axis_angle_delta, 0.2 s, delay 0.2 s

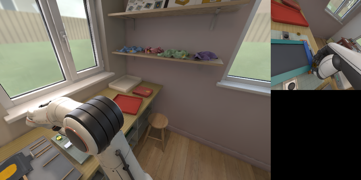R 511 43 865, -1 1 -100, -46 -89 0, 16, tips 23 48 176, 34 86 178, 9 85 177, -14 57 88, -30 57 79. Base. Camera 8 95 1452, 64 -59 -49, -68 -73 0

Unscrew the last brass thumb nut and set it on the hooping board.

position: -0.1 0.0 0.2; rotation: 0.00 -0.01 1.00 50.5; gripper: 0.1; thumb: 0.0 1.4 -0.5; index: -0.1 -0.8 -0.3; middle: 0.0 -0.6 -0.2; ring: -0.1 0.1 -0.6; little: 0.0 0.2 -0.5
base: 0.0 0.0 0.0
